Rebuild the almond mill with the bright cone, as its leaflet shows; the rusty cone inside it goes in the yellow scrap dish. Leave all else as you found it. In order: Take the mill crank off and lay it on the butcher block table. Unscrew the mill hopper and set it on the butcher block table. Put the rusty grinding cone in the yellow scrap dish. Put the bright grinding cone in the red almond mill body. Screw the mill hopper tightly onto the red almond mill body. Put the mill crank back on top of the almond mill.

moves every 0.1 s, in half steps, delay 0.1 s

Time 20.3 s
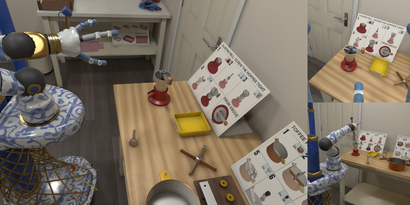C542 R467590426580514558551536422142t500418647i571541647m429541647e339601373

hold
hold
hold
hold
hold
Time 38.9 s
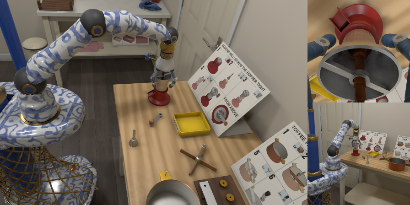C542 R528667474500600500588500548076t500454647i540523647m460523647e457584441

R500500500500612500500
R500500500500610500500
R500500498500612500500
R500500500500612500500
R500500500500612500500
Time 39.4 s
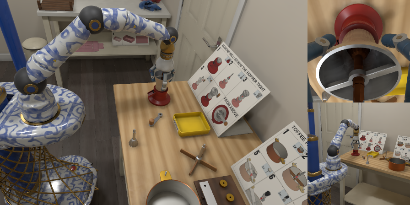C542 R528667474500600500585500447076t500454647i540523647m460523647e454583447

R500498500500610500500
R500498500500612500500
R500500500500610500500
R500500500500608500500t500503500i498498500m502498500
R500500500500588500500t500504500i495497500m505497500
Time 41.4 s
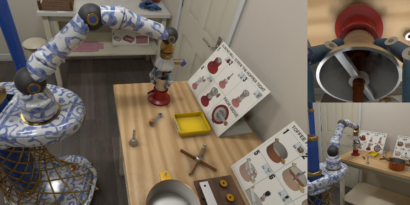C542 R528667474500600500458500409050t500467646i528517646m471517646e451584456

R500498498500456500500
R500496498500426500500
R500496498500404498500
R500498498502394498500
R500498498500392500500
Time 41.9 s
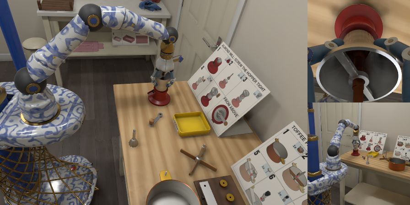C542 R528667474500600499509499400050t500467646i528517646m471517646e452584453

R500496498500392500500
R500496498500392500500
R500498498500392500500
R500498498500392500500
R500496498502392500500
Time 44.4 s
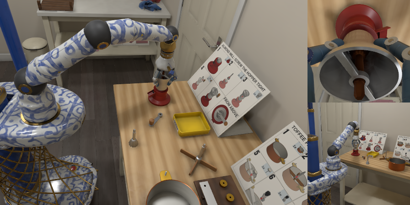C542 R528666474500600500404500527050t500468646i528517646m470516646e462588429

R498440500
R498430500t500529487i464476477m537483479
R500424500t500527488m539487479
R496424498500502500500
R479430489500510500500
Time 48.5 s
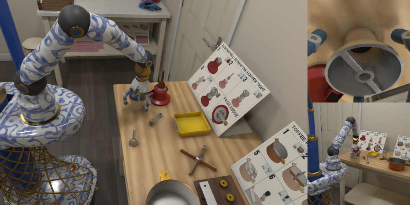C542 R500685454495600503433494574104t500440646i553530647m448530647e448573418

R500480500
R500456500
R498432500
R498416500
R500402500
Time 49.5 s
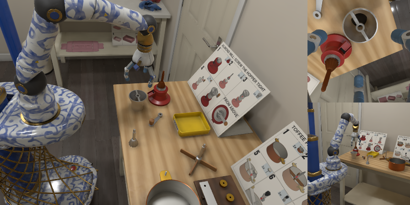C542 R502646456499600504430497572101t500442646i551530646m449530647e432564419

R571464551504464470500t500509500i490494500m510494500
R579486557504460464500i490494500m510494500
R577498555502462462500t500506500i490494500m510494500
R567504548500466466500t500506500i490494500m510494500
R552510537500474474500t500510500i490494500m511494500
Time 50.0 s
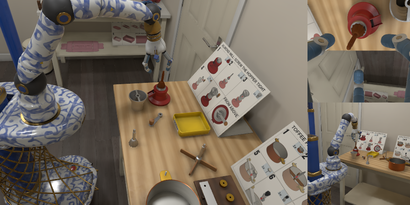C542 R522640469525596510412518544073t500453646i538522647m462522647e436566421

R533514524499484482500t500512500i491495500m510495500
R515510511t500511500i496498500m505497500
R504504504500498494500t500504500i497498500m503498500
Ri499499500
Rt500506498i490494497m510494497
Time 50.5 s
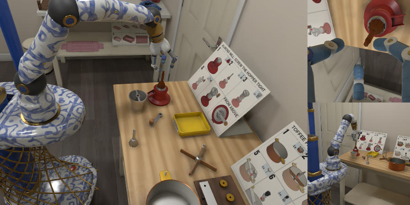C542 R528642474534593513411528535049t500467646i528516647m472516647e440567423

R500502498t500502500i498499500m503499500
R498516498t500507501i495497501m505497501
R494530498t500509501i493496501m507496501
R496544500t500511500i491495500m504498500
R498552500t500505500i495497500m505497500
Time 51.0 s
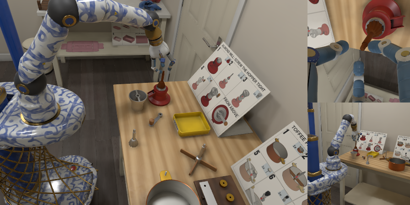C542 R527646474535593513411528535030t500476647i520511647m481511647e440567422

R500546500t500505500i497498500m504498500
R500534500t500504498i495497497m507496497
R500518500t500509496i489494494m511493494
Rt500501500i499499500m502499500
Rt500503499i496498499m505497498
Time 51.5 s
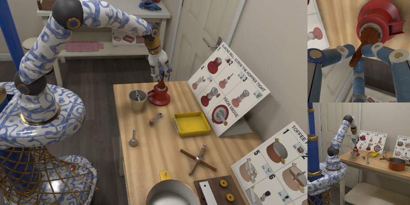C542 R527656474535593513411528535010t500486644i510506643m489506644e442569423

Rt500506497i492496496m509495495
Rt500504499i495497498m506497497
Rt500504499i495497498m506497497
Rt500504498i494497497m507496496
hold
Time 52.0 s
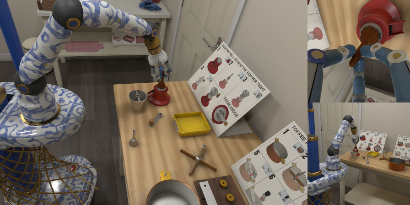C542 R527655474535593513411528535009t500486645i510506644m490506644e442569423

hold
R500484500
R500470496
R511466481500504500500
R526470462500508502500m506496497
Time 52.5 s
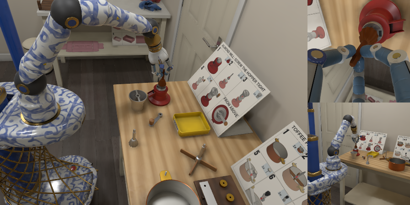C542 R528651473535593513411528535008t500486644i510505644m490506644e441569422

R546478441500512502500t500505498i493496496m508495496
R559488424500516502500t500507497i491495495m509494495
R564496414500518500500t500508496i490494493m510493493
R564498412500520500500i490495494
R564498410498520500500
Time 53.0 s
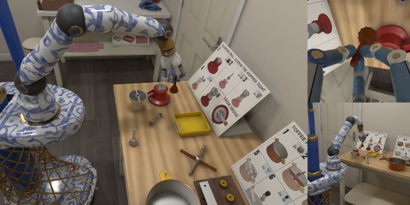C542 R542648454534594508416527547007t500487644i509505644m490506644e446572418

R566500412498518500500
R563514416500518500500
R557530423500518498500
R542552443498514498500
R526568466498508498500
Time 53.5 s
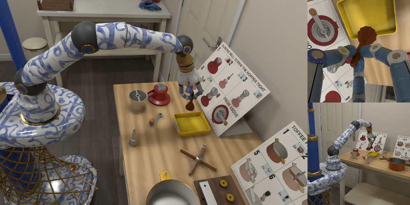C542 R559653432534594502425526561007t500487644i509505644m491506644e457583413

R513562485
R502544496
R498522500
hold
hold
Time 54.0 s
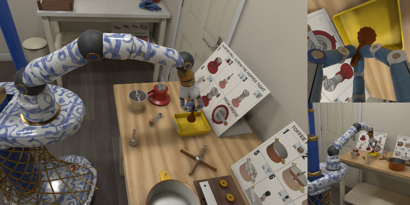C542 R561665428535594501426527562007t500487644i509505644m490506644e461588411

hold
hold
hold
R500496502
hold
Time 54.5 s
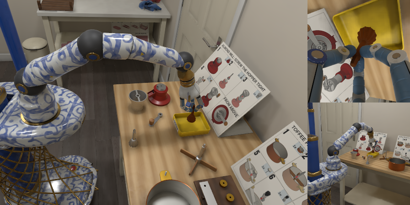C542 R561665428535594501426527562007t500487644i509505644m490506644e461588411

hold
hold
R500516500500500502500
R500534500
R502542500500500502500
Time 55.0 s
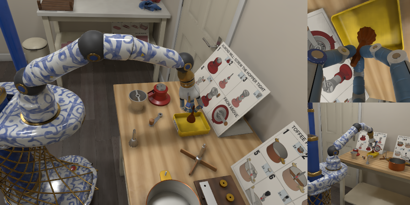C542 R561667429534594501426527562007t500487644i509505644m490506644e462589411

R502540500500500502500
R500530500
R500522500t500506497i493497496m507494496
Rt500502499i497499499m502498499
Rt500499500i501500500m499500500
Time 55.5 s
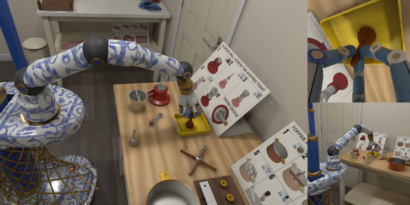C542 R562676429533594501426526562007t500487644i509505644m490505644e465592411

Rt500499500i501501500m499501500
Rt500498500i502501500
Rt500498500i502501500m499501500
Rt500494500i506504501m494504500
Rt500488501i511506502m489506501
Rt500489501i510506502m490506501
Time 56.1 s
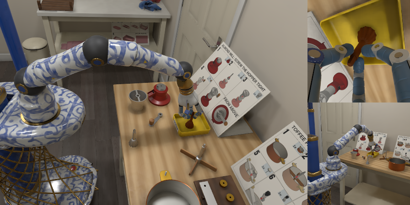C542 R561676429533594501426526562016t500482645i513507644m487508645e465592411

Rt500494501i507504501m493504501
R500498500i504503501
R500482500m498501501
R498460500
R496438498
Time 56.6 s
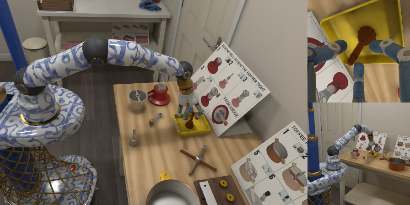C542 R561675429533594501426526562039t500472646i523514646m477513646e464592411

R490428495500502502500i501500500
R465436484500504502500
R438452470500508502500t500499500m499501500
R416472459500510502500i501501500
R407490454500512502500i501501500
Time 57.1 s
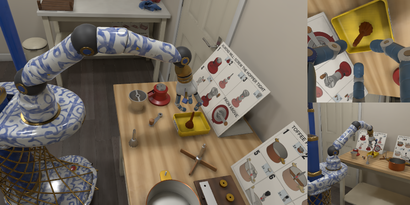C542 R554659425533594499428526564040t500472646i524514646m476514647e455581410

R403498452502512502500
R401500452502512502500t500499500i501501500m499500500
R401500454500512504500
R401500454500512504500i501500500m499501500
R401502452500512504500i501500500
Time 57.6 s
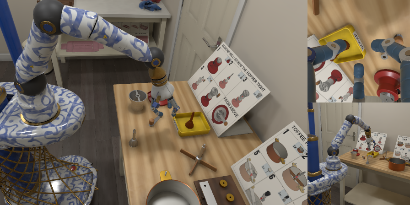C542 R528657413533594496436525572043t500470646i525515647m474515647e433566408

R403504452500512504500t500499500m499501500
R409508456500512504500
R418516461500510502500
R444524472500508502500
R469528484
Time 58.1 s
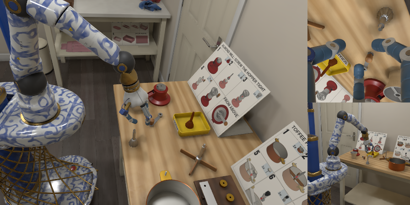C542 R503659401531595493443525579045t500469646i526515647m473516647e414558414

R488520493
hold
hold
hold
hold
hold
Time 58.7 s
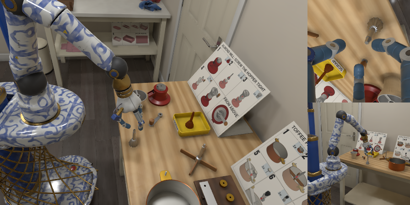C542 R499663399530595492445524580045t500469646i526515647m473516647e413558414

R492514499t500504500i496498500m505497500
R486532497t500510500i491495500m510494500
R490550497t500511500i490494500m511493500
R498558500t500503500i498499499m502499499
R500550502t500504499i493496497m507496497
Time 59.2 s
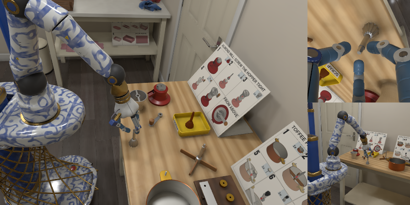C542 R497671398530595492445524580026t500479646i518511647m482510647e415558412

R500536500t500502500i498499500m503498500
R498518500t500504501i498499501
Rt500501500i499500500m501499500
Rt500507497i491495496m508495496
R500500500t500504500i497498500m502499500
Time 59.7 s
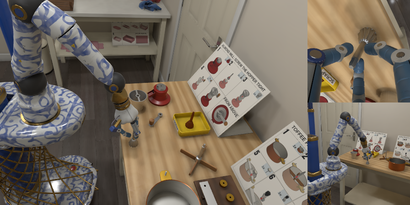C542 R497677398530595492445524580018t500482646i515509646m486508646e421560409

hold
Rt500496501i500500502m497502501
Ri498499501
Rt500497500i497498500m498501500
Ri496498500
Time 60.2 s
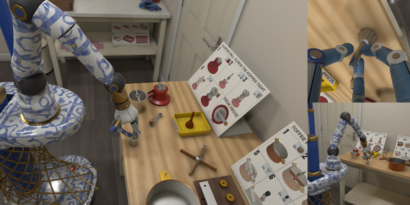C542 R497678398530595492445524580015t500482646i511507646m486508646e421560409

Ri496498500
Ri499499500m501500500
Rt500506498i494496496m507496497
Rt500510495i488493491m513493493
Rt500512494i486492490m514492491
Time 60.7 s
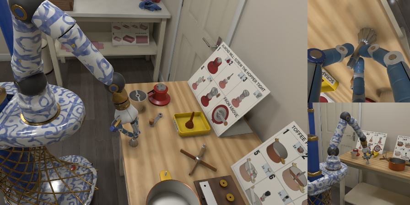C542 R497678398530595492445524580008t500485645i507504645m488507645e421560409

Rt500506497i494497496m507495496
R500500498t500505498i496498498m504494497
Rt500500501i501502502m501498500
Rt500496503i506505505m496501503
Rt500500502i503503505m499500503
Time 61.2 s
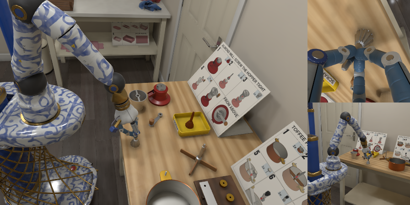C542 R497678398530595492445524580002t500487645i503500642m491506644e421560409

Rt500497501i501501503m500499502
Rt500494500i512507501m492503501
Rt500491500i513508500m489505500
Rt500493500m488506500
Rt500498500m496503500
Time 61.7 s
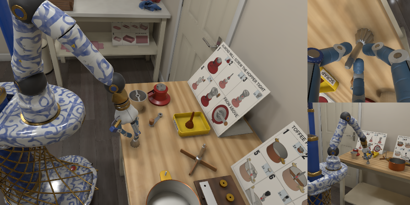C542 R497678398530595492445524580024t500478646i515509646m482510647e421560409

Rm500501500
Rm502499500
R502498500t500504500i498498500m504497500
R508498503t500503499i496497498m504497498
R508498503t500501500i498499500m502499500
Rt500504500i496498500m504498500
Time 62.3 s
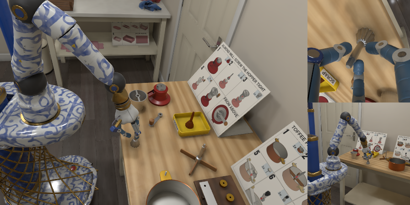C542 R498677398530595492445524580024t500480646i517510646m482510646e421561409

Rm503499501
Rt500504500i496498500m504498500
Rt500504500i496498500m504498500
Rt500499500i496498500m504497500
Rt500499500i496498500m504497500
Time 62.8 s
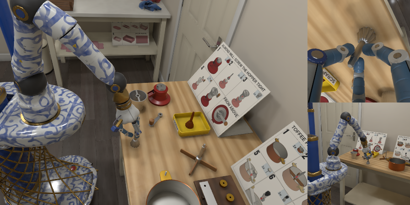C542 R498677398530595492445524580014t500484647i512507646m487508647e421561409

Ri496498500m505497500
Ri496498500m500500499
Ri496497500m500500499
Rt500504498i496497497m507496496
Rt500508496i492495494m512493494
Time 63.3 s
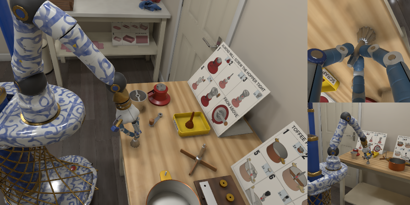C542 R498677399530595492445524580010t500483647i508505647m489506647e421561409

Rt500510496i490495493m514492493
R502488500i492496495m511492494
R500468500
R500444500m508491494
R500418502t500510495i493495496m508490494
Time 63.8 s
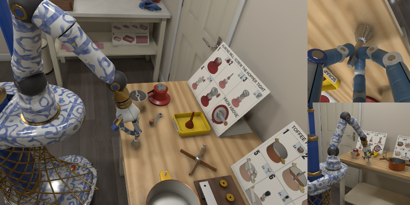C542 R498675398530595492445524580005t500484647i505504645m493506646e419560409

R502404506t500511495i492495495m509489493
R503396512502498500500t500512494i490494494m511488492
R510404531502494502500t500514493i489493492m512487490
R523424556500486504500
R533452578500482504500i489494493
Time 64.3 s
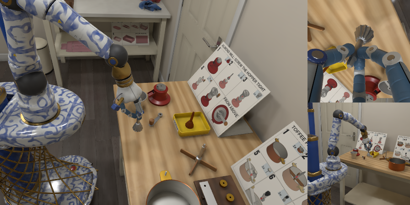C542 R499650402530595493443524579004t500484646i505503645m493505646e408556419

R538478593500478506500
R538494599500476506500
R540498599500476504500
R540498599502478502500i490494494m511486491e555516479
R538498599502478502500
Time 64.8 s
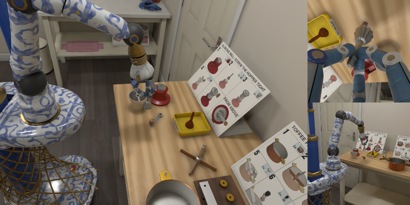C542 R509644426526596497428522565004t500484646i505503645m493505646e416558417

R538498599502476502500
R540500601502476502500
R540500599502478502500
R540500599502478502500
R536504594502478500500t500515492i492494494m511485490
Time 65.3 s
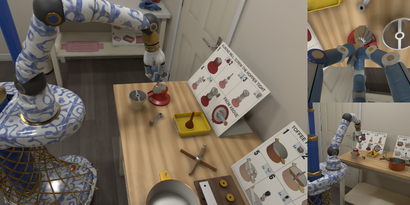C542 R520644453523597503415518549004t500484647i504503645m492505646e435565416

R533514584502480500500
R524522564502484500500
R516528537500490498500
R507522516500496498500t500514492i493495495
R502510504
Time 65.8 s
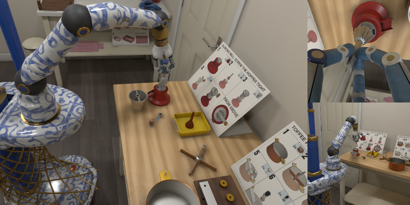C542 R528649473521598507408517534004t500484646i504502644m492505646e449574422

hold
hold
Ri494496496m511484490
R498498500
hold
R494500500506500498500
